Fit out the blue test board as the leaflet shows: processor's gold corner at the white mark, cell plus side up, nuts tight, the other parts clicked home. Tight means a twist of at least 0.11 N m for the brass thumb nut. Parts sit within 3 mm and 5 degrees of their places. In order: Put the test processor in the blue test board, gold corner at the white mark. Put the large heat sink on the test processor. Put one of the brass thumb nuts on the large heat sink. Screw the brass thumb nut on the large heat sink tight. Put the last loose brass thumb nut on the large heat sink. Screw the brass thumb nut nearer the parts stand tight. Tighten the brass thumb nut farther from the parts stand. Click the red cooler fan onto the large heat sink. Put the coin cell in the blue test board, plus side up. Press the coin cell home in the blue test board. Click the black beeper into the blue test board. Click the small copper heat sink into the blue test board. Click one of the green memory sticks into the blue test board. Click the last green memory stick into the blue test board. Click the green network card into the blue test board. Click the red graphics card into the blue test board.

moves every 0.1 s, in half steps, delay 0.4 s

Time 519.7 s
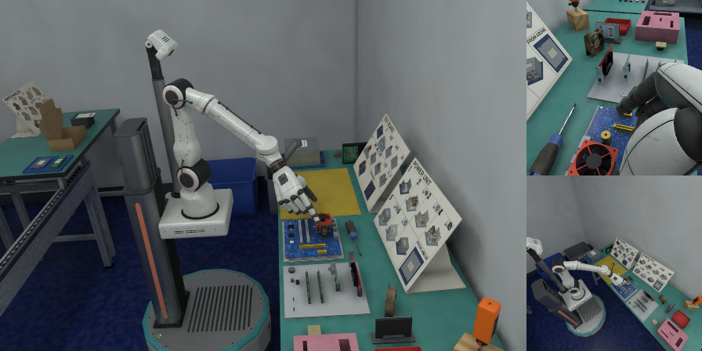C527 R528732627559581499497501400086t521492677i521637680m509562605r486557594l469555585e405633698

R521478409508514498500t500512500i500487500
R511478426506514511500t500509497i500487498
R503480428509516523500t500509491i500487490
R501484420511520530500t500510485i501487483
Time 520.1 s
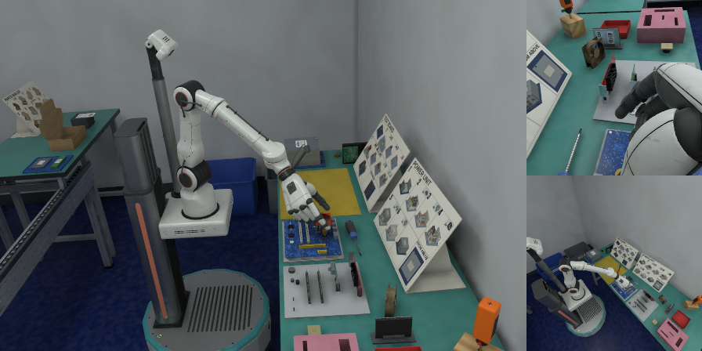C527 R538730610565576499491507401064t521510677i521627678m509562605r486557594l469555585e416633692

R497498419510522537500t500505489i502489483
R493510430509522541500t501504491i502490490
R492524446506520548500t502507492i502490496
R496536462503516551500t502512494
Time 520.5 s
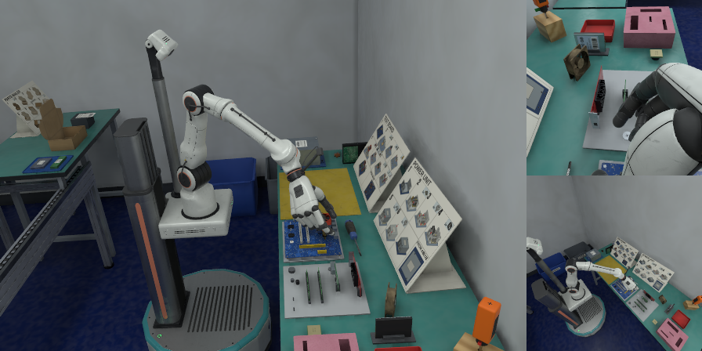C527 R540726592556583499479513403039t522525670i521607670m509562605r486557594l469555585e426636684

R501554475500514549500i501494500
R501568484498512546500t501506499i500497500
R501562494499506531500
R500544500499502515500
